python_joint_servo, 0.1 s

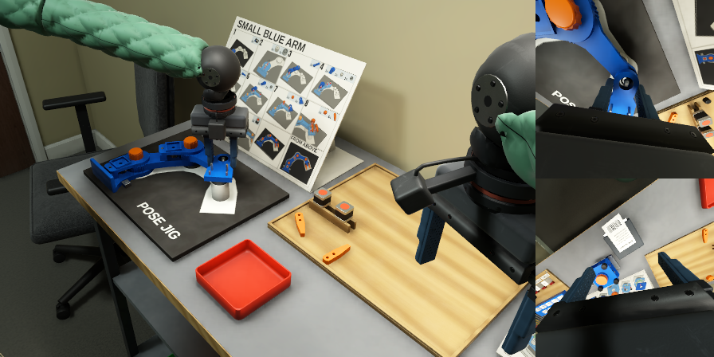R joints 111 71 -86 131 -69 103 -99, 526 -331 299, 0 0 -100, 32 95 0, 110. L joints 110 55 -116 115 96 -76 -82, 697 277 78, -1 0 -100, 66 -75 0, 39. Torso joints 608. Base. Camera 160 -435 663, 56 59 -58, 73 -68 1
right.servo_j([1.945, 1.246, -1.508, 2.292, -1.206, 1.798, -1.728])
right.gripper.move(0.110)
left.servo_j([1.917, 0.957, -2.032, 2.011, 1.680, -1.328, -1.424])
left.gripper.move(0.039)
torso.move(0.608)
base.move(0.000, 0.000, 0.000)

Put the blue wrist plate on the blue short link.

left.servo_j([1.913, 0.957, -2.033, 2.012, 1.676, -1.325, -1.423])
left.gripper.move(0.029)
